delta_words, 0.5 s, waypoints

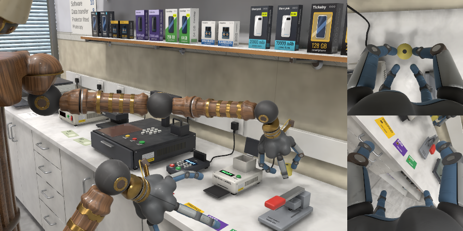R 32 521 873, 60 62 50, 70 -10 -71, 195, tips 0 -110 179, 109 0 179, 0 109 179, -109 0 179. L 429 555 1255, 37 88 29, 93 -33 -17, 56, tips 0 40 178, 41 -2 178, 0 -36 177, -35 0 177. Camera 1531, 0 26 96, 100 0 0

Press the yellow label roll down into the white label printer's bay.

R right 0 tipaway 0 L left 60 up 76 near 4 ccw 1 close 3t500497499i495504499m500500500r500500500
